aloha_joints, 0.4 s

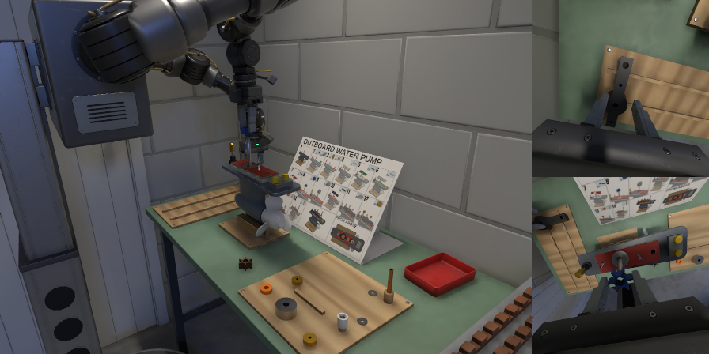R joints 111 4 -108 108 -68 15 12, 448 -31 342, 0 0 -100, 2 -100 0, 41. L joints 83 14 -126 55 -55 15 50, 626 241 103, -1 0 -100, -100 -4 1, 42. Torso joints 855. Base. Camera -77 -959 560, 50 80 -34, 84 -54 -3
[1.455, 0.240, -2.201, 0.963, -0.953, 0.266, 0.880, 0.38, 1.942, 0.073, -1.878, 1.889, -1.195, 0.265, 0.215, 0.37, 0.855, 0.000, 0.000, 0.000]

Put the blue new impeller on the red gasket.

[1.367, 0.191, -2.223, 0.826, -0.903, 0.283, 0.840, 0.38, 1.925, 0.068, -1.884, 1.890, -1.187, 0.240, 0.216, 0.33, 0.855, 0.000, 0.000, 0.000]
